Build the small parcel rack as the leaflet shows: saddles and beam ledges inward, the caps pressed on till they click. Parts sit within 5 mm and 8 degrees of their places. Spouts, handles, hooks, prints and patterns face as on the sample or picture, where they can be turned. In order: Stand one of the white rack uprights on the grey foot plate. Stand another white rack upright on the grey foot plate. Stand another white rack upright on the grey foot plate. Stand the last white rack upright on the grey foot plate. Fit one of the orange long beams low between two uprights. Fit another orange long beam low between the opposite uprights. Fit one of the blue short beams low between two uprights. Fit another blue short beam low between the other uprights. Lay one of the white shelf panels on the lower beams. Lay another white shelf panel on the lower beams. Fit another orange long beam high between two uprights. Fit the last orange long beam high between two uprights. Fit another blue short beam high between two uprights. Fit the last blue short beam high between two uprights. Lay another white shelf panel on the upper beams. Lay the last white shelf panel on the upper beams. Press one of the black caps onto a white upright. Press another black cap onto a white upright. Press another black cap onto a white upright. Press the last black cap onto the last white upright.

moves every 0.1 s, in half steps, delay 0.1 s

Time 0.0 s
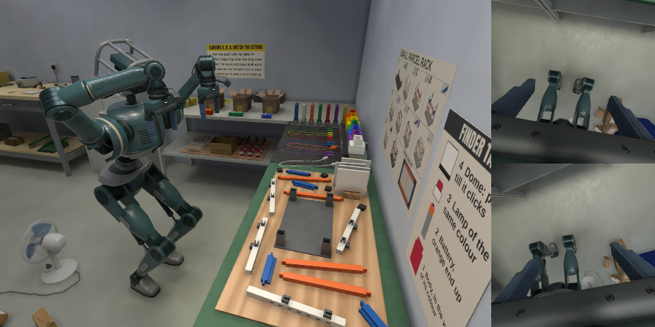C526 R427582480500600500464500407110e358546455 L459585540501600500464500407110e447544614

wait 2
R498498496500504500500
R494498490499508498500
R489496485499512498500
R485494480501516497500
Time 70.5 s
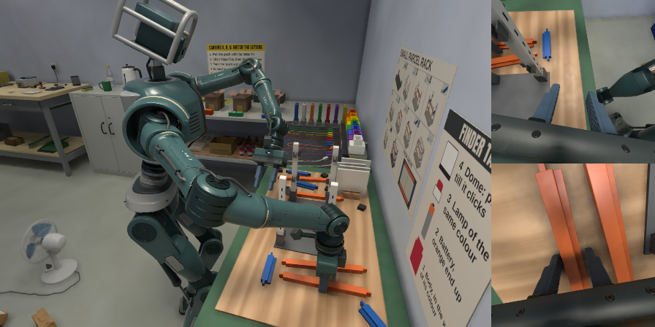C526 R548656378500600500529500596028e482572361 L511618443474578443416510553041e505538537

hold
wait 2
R500498500
R500492500
R500482500
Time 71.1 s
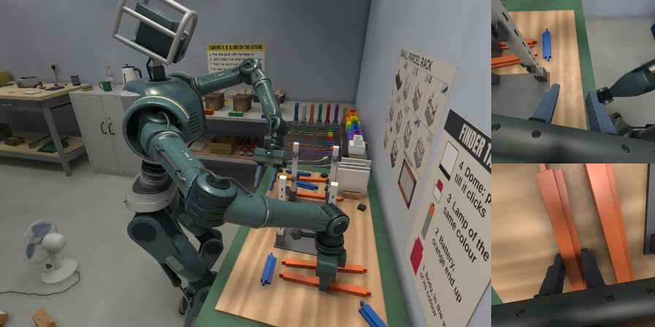C526 R548655378500600500529501596026e482572361 L511618443474578443416510553041e505538537

R500474500
R502470499
R499474498
R499482498
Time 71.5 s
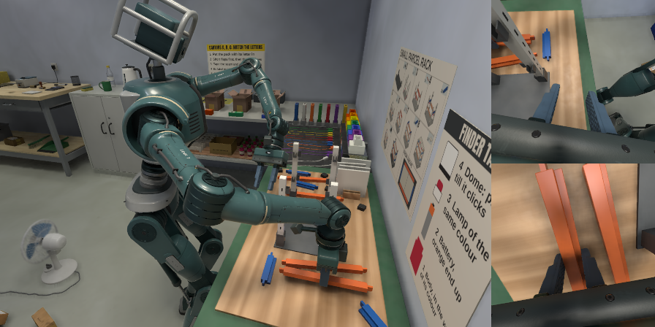C526 R549650378500600500529500596026e481571360 L511618443474578443416510553041e505538537

R500488500
hold
hold
hold
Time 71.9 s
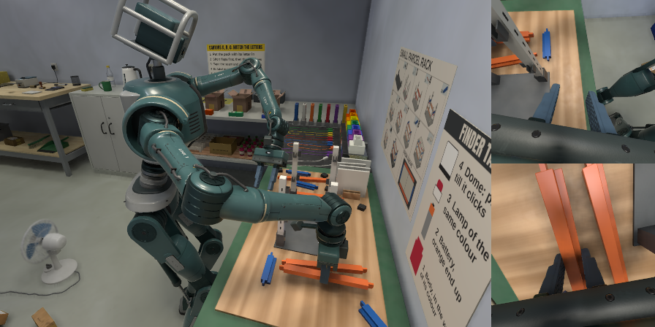C526 R548648378500600500529500596026e481570360 L511618443474578443416510553041e505538537

R500486500500498500500 L503498512501504497500
R501466497500496500500 L503496529502510495500
R502436495500494500500 L508492555505518491500
R504412494498490501500 L512490575505524487500
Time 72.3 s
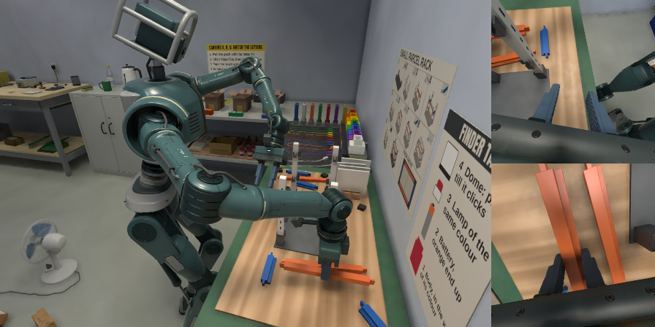C526 R548643377500600500527500596026e480569359 L512617447473580446419512557041e505537539

R504396494498488501500 L514490585506528484500
R503394492500488500500 L516494584508530484500
R502392490500488500500 L518500579508532484500
R503392492500490500500 L517508571508532482500
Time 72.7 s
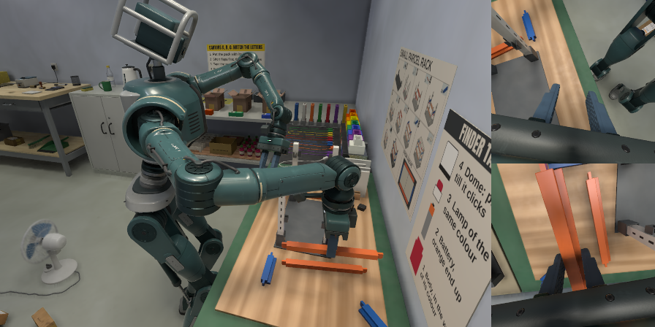C526 R549621376500600500519500598026e478563357 L516616466473586456435517574041e503533549

R504392494500490500500e506466504 L513518557508532482500e495496515
R506394493498488501500 L508526544508530484500e499502509
R508406499498484501500 L505530537506530484500e502506504
R513422510500482500500 L504532535506530484500e501504502
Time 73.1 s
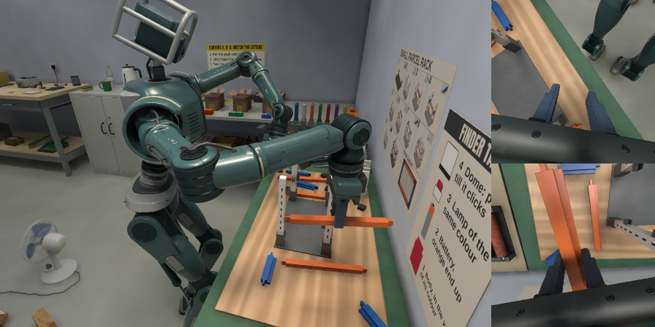C526 R551595375500600499508501600026e480554358 L518621478476592468460521589041e502533555

R520450528500476500500 L505532533508530484500
R529476544500468500500 L503528529506526484500
R533490553500464500500 L502522521504520490500
R535496557500462500500 L502514514503512492500
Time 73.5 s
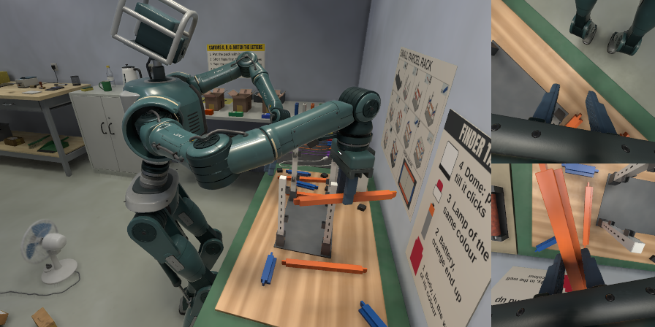C526 R556588382500600500488500599026e485552362 L519626484480595476479520596041e502534555

R535498557500462500500
R536498556500462500500
R536498556500464500500 L500500500
R535498559500464500500
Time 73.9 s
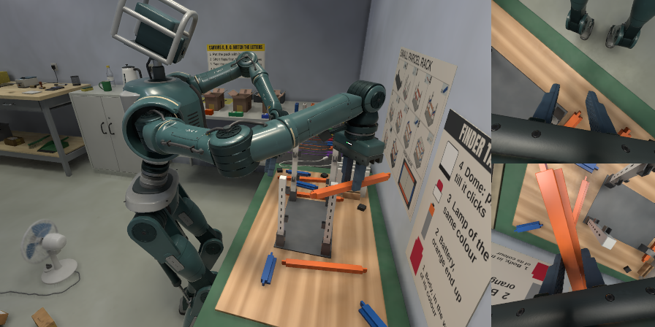C526 R564587394500600500460500592026e494551370 L519628485482596478483519597041e502533554

R535496557499464498500
R535496557499462498500
R535496557500462500500
R535496557500464500500
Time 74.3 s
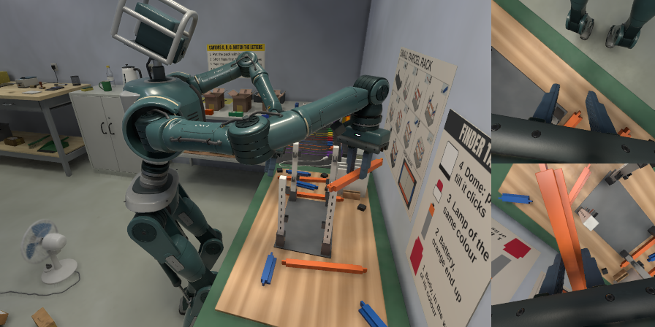C526 R572587407500600499436501577026e503549381 L519628485482596478483519597041e502533554

R535496559500462500500
R535496557500462500500
R536498556502464499500
R535500557502464499500
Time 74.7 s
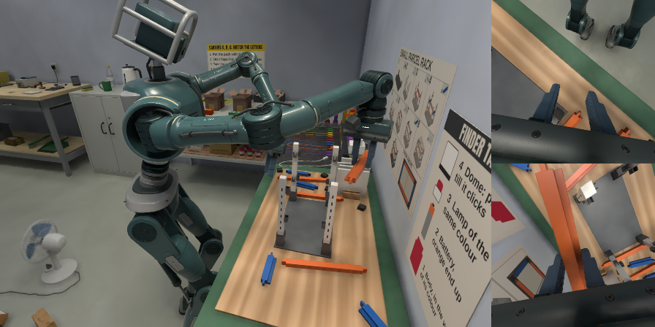C526 R581586421500600500415500553026e511547399 L519628485482596478483519597041e502533554

R526512552499468498500
R514530544499474498500
R496560532500484500500
R481582523
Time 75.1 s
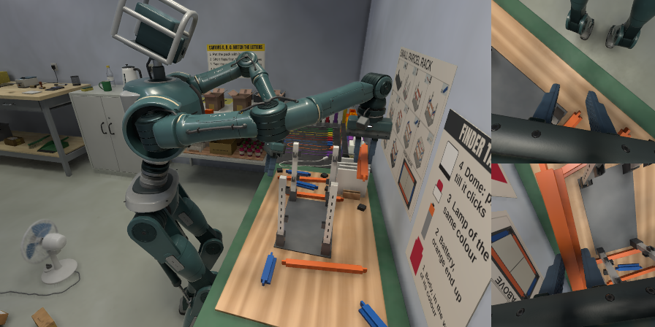C526 R584591430501600500407501536026e514548407 L519628485482596478483519597041e502533554

R474596515
R469598515
R469592515
R473580513
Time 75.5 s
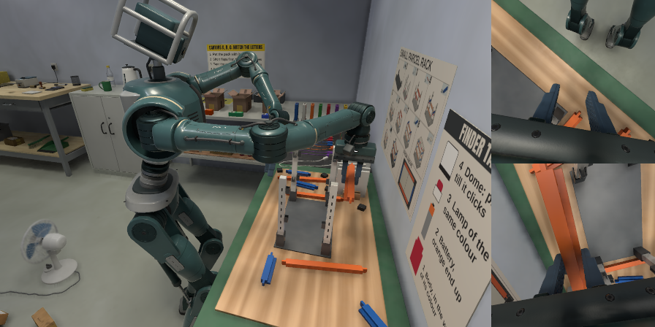C526 R578614434500600499406501535026e512561399 L519628485482596478483519597041e502533554

R477560512
R482538510
R489518505
R494508500
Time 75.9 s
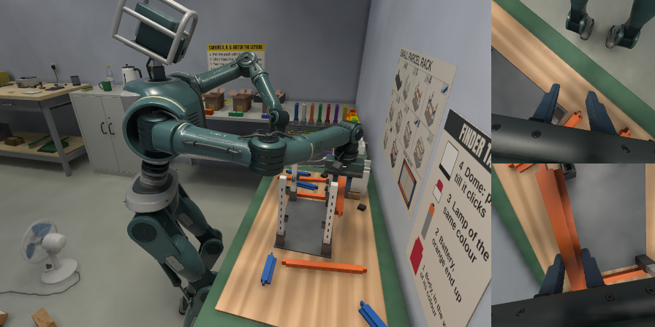C526 R574624436500600499406500535026e511565397 L519628485482596478483519597041e502533554

R496502502
R498500501
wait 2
R498500501
R496502502
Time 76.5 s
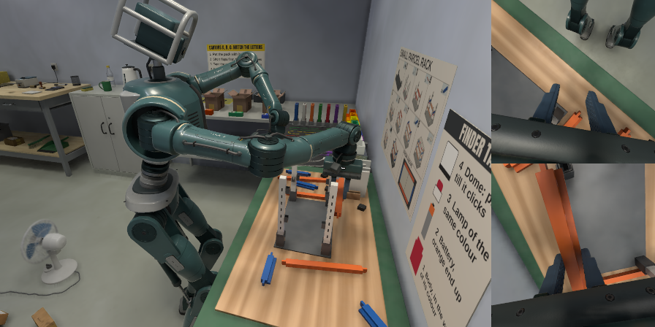C526 R573625437500600499406500535026e511566396 L519628485482596478483519597041e502533554

R493504503
R486504504501500502500
R484502502
R486500502
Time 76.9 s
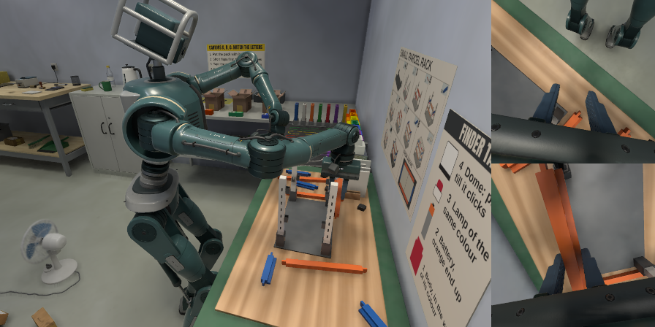C526 R571625437500600500406500535026e510567394 L519628485482596478483519597041e502533554

R487500501
R489500500500498500500
R487500501500494500500
R488502503500494500500
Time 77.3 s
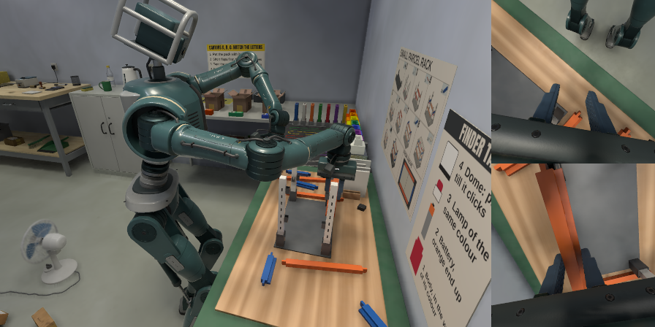C526 R569626437500600500406500534026e510567393 L519628485482596478483519597041e502533554

R493506503500494500500
R497508503
R499510503500498500500
R498512501
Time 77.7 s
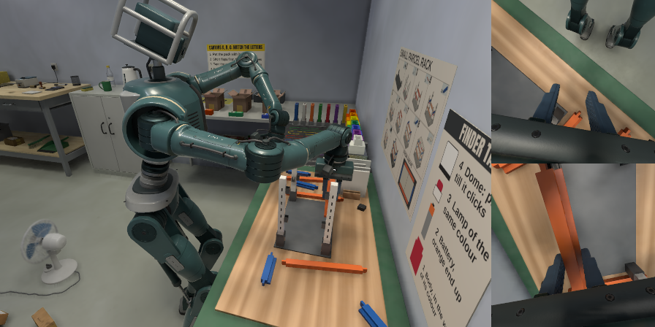C526 R567627438500600500405500531026e509567392 L519628485482596478483519597041e502533554

R500512500
R500512500
R501510502
R500508500
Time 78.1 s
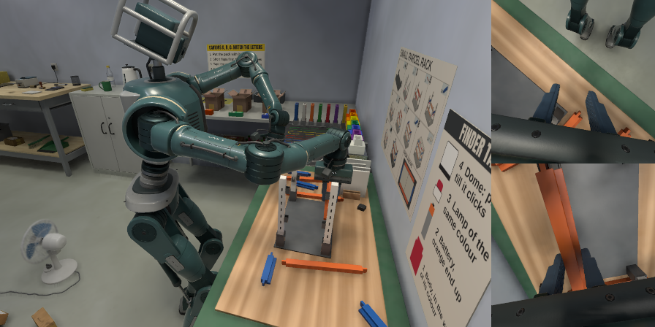C526 R567630438500600500405500530026e509569392 L519628485482596478483519597041e502533554

hold
R500500500
hold
hold
R500500500500500500515
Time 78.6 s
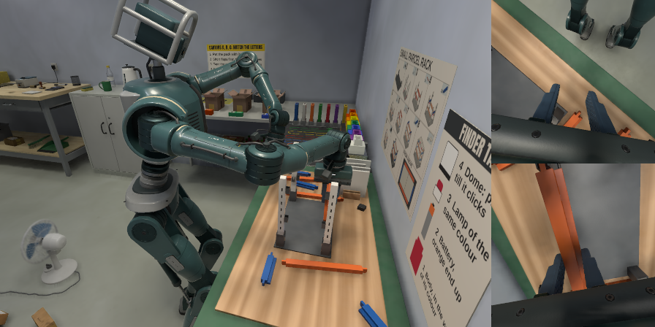C526 R567631438500600500405500530026e509569392 L519628485482596478483519597041e502533554

hold
R500500500
hold
hold
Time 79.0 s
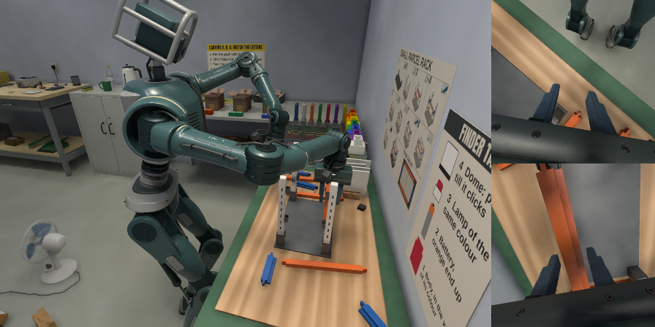C526 R567631438500600500405500530041e509569392 L519628485482596478483519597041e502533554

hold
R500492500 L508488503
R500482500 L517472510
R497466497 L529448518
R492450492502496499500 L538430523
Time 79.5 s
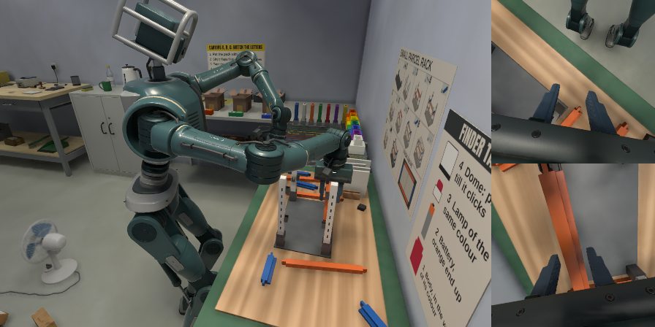C526 R567627438500600500405500530041e509567392 L523621488482596478482519597041e500531557

R484434483503492501500 L546418527
R474424470503488503500 L549412529
R467418462505484502500 L549412529
R460416456505480502500 L551418529500502500500
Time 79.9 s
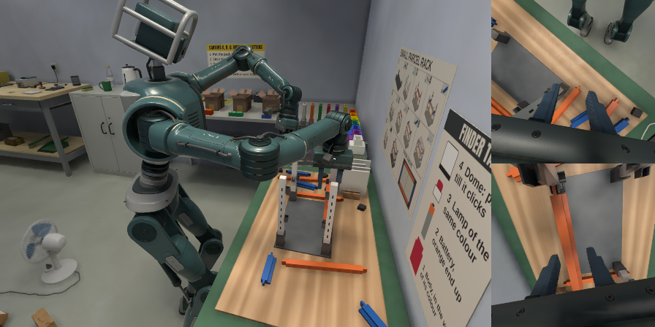C526 R561610432499600503402498522041e505561383 L534602494482596478482519597041e497527561

R459418452506480504500e467464451 L559438527501508497500e497494497
R456424451506480504500 L570464527503514492500e510504476
R450444447506480504500 L584496526506520489500e521522461
R442468439506478504500 L594520524507526486500e529540449
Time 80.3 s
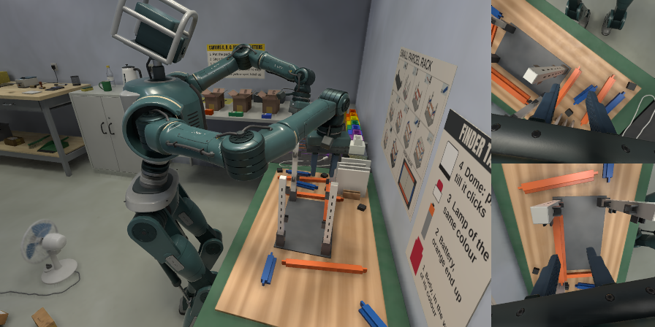C526 R553595423497600507400496508041e499555375 L546593499484597480491518598041e497526559

R436496434506478504500 L598532522506528484500
R433516433507478506500 L589538517506528482500
R444536432507478506500 L564552504506524484500
R466554438506478504500 L534566488506518489500
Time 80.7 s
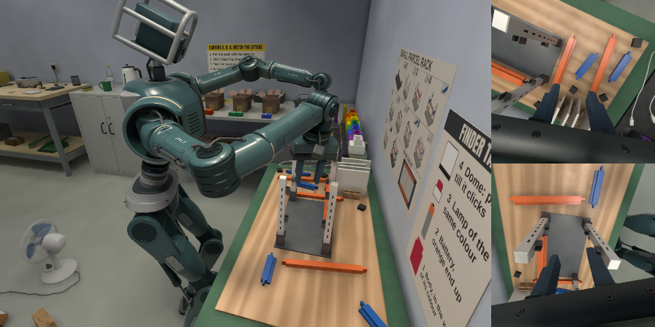C526 R538595409493599511401494491041e486556362 L566600503492599487513514598041e504537547

R489572448506480504500 L502580473503512492500
R506584452506482504500 L481590465501508493500
R515592453508482503500 L470594460502506495500
R517592452508480503500 L470592458503506497500
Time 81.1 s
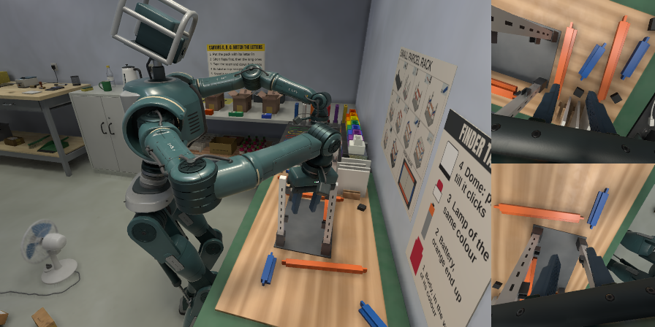C526 R537615396488598515404492474041e476563356 L564621496496599491522510597041e507547543

R516588454505482502500 L473584461501506497500
R515582459504484500500e509516507 L475578467501504497500
R512560471504488500500e509512507 L482560477501502497500
R508538482503492501500e509506505 L488544488499502498500
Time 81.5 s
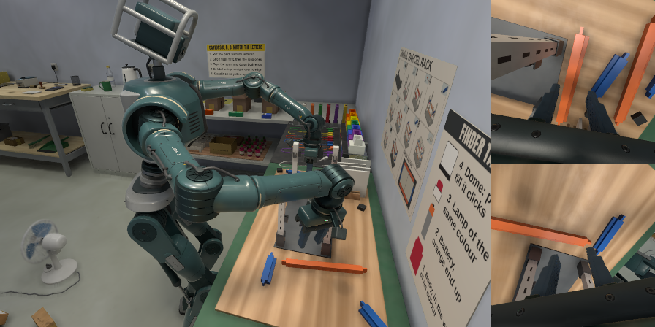C526 R540632387484597518408492462041e478567358 L559637489498600492526508596041e508553538

R503516492500496500500e505502502 L497526497
Re500500500 L500512500
R500498500
hold
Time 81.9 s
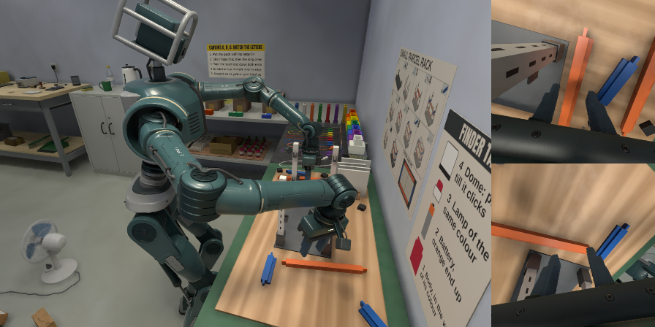C526 R540634386484597518409492460041e479567358 L559641488498600491526509596041e508556538

hold
L500500500
hold
L500506500
L500514500
L500526500
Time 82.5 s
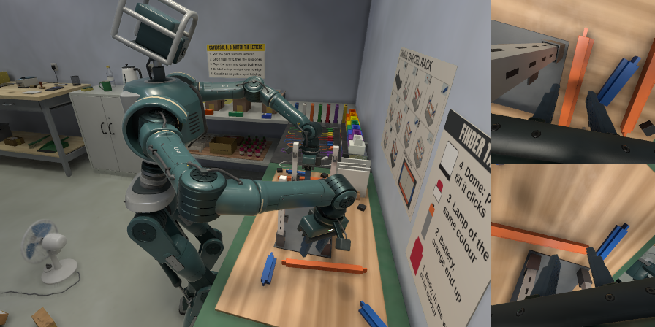C526 R540634386484597517409492460041e479567358 L559642488498600491526509596041e508557538

L500536500
L498542501
L498540501
L501534502e496532502
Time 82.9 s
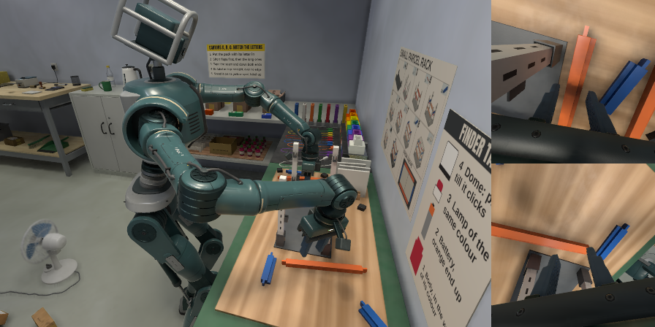C526 R540634386484597517409492460041e479567358 L559650488498600491527509596041e508563536

L500526500e496526502
L500516500e499518498
L500508500
hold
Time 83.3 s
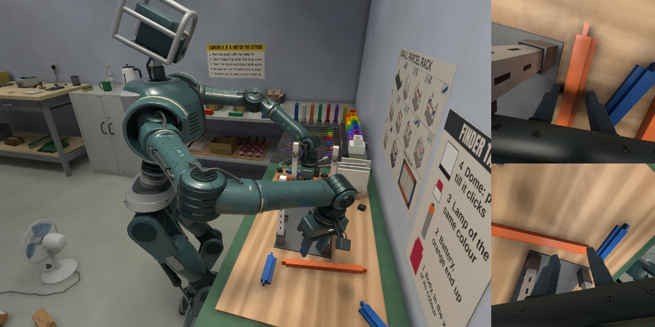C526 R540634386484597517409492460041e479567358 L558655488498600491527509596041e507567536

hold
L502500499500500500460
hold
hold
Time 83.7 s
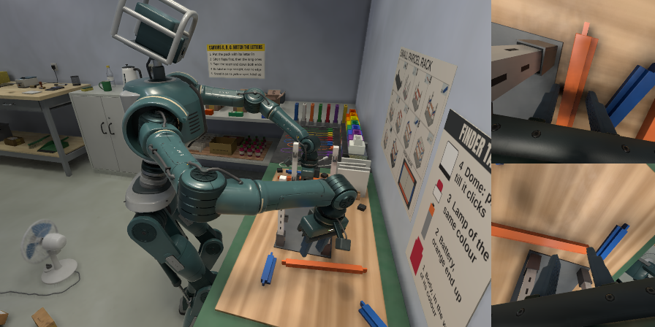C526 R540634386484597517409492460041e479567358 L559655488498600491526509596033e507567536

hold
hold
L498500501
L498498501
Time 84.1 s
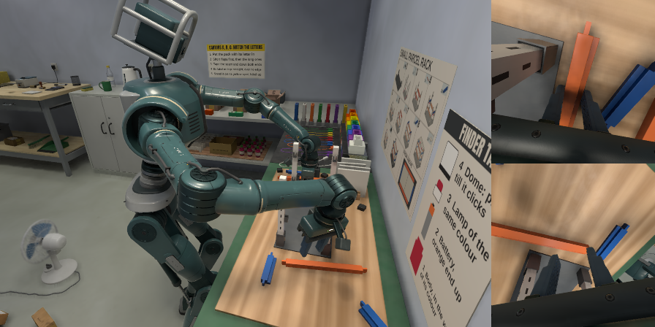C526 R540634386484597517409492460041e479567358 L559655488498600491526509596026e507567536

L500488500
L502478499
L502472499
L500472500
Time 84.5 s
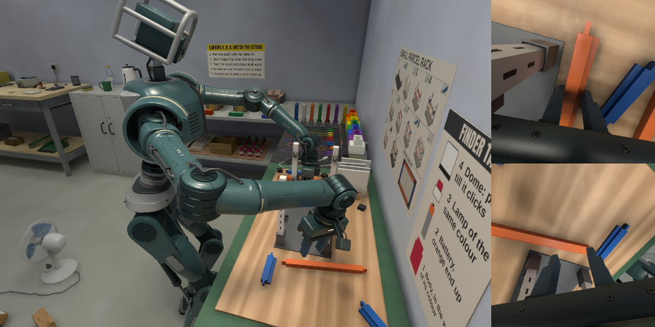C526 R540634386484597517409492460041e479567358 L559652488498600491527509596026e507565537

L500476500
L499484498
hold
hold
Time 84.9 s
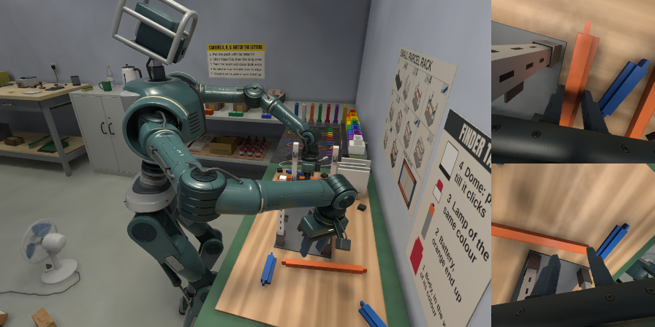C526 R540634386484597517409492460041e479567358 L559648488498600491526509596026e508562538

hold
L503486503499502498500
L508468508499504498500
L515442515500508500500
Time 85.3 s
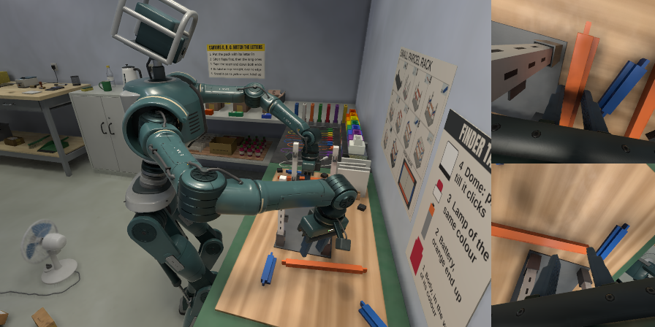C526 R540634386484597518409492460041e479567358 L559645489499600491527509596026e508560539

L520422522501512502500
L523406525500516500500
L523402525500516500500
L526400526500516500500
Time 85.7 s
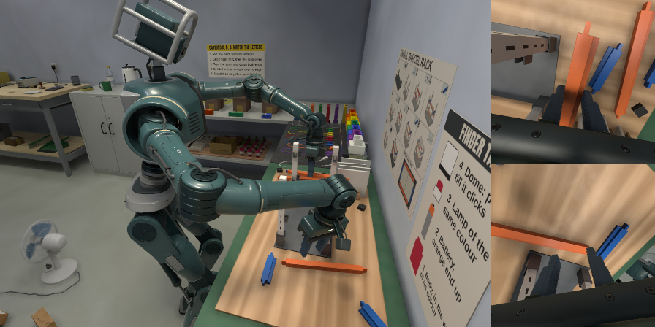C526 R540634386484597517409492460041e479567358 L564628493497600491537509593026e507551542

L526402526500516500500
L526400526500516500500
L523402523500516500500
L518408518500516500500
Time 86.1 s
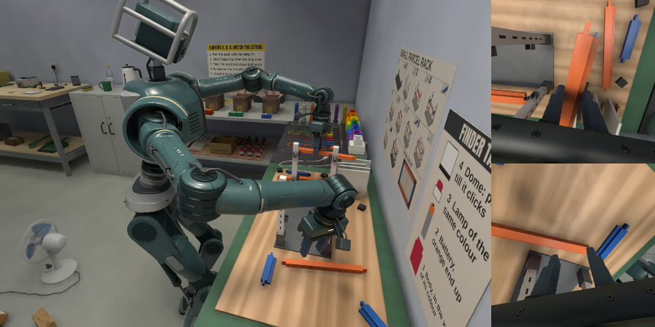C526 R540634386484597517409492460041e479567358 L569608498496600492546509588026e506545542

L509414511500518500500
L479436491500520500500
L451454471500524500500
L430468457500526500500e483450533
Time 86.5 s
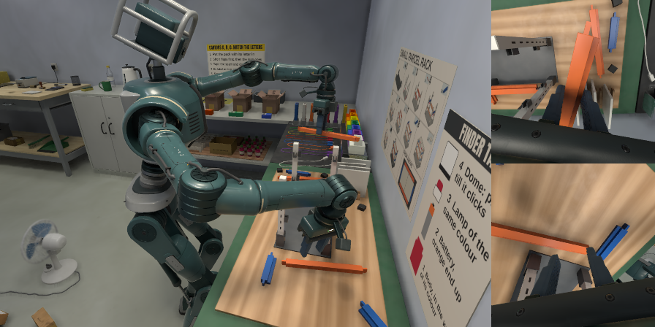C526 R540634386484597517409492460041e479567358 L568590499495600493560509579026e504536541

L419476447500526500500e482452525
L413482443501526502500e483460516
L413482443499528503500
L415480442498528501500
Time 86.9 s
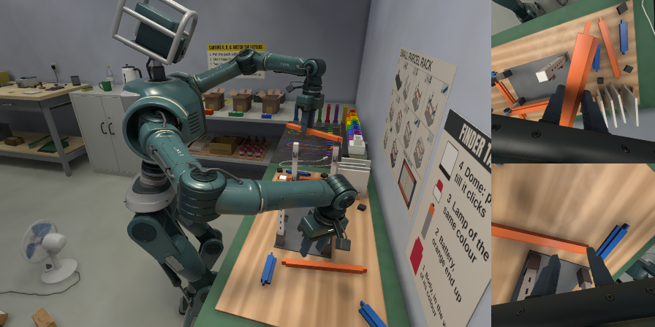C526 R540634386484597518409492460041e479567358 L552585489494600495573508567026e501529545

L416480444500526500500
L415480442500526500500
L415482442499528503500
L415480442499528503500
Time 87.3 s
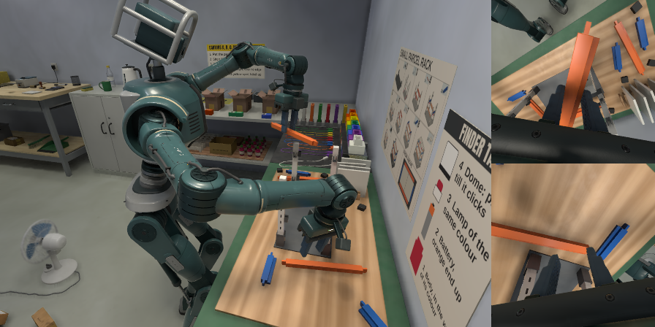C526 R540634386484597518409492460041e479567358 L533581477493600496586508551026e498523544

L415480442500526500500e487476469
L418482443500526500500e485476465
L424490447498528501500e492486464
L453512461498528501500e502504469
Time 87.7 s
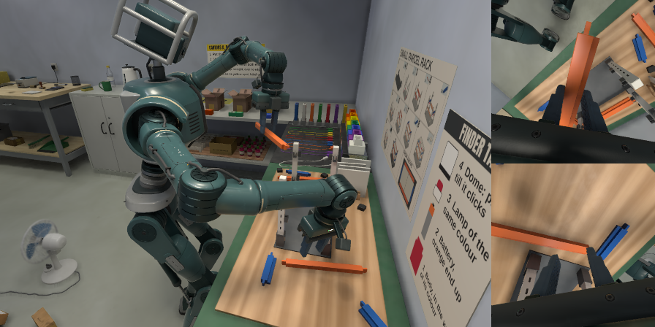C526 R540634386484597517409492460041e479567358 L514577464492600498595509531026e496518537

L485538474501530502500e511522474
L516564487501530502500e521540478
L540582496498530501500e527552487
L549592503498530501500
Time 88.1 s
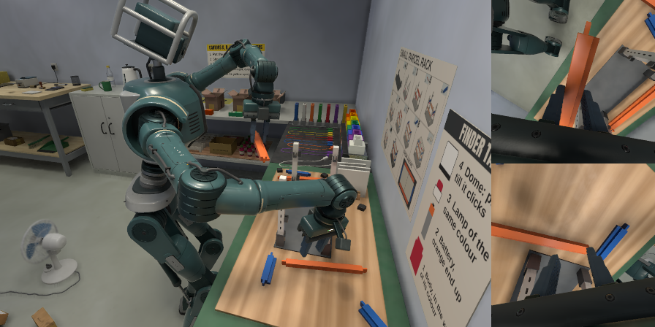C526 R540634386484597517409492460041e479567358 L510587458490600500599509506026e499525531

L552594505500532500500
L550592501499532498500
L548590500499530498500
L544582501500528500500
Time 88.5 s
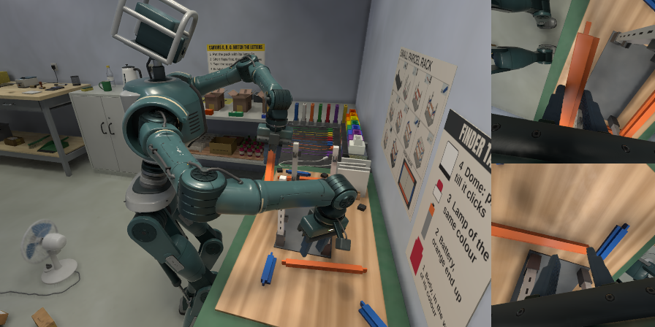C526 R540634386484597517409492460041e479567358 L520605458490600502598510485026e503536528

L539572501500524500500
L532550498500514500500
L521530498499506498500
L512516497
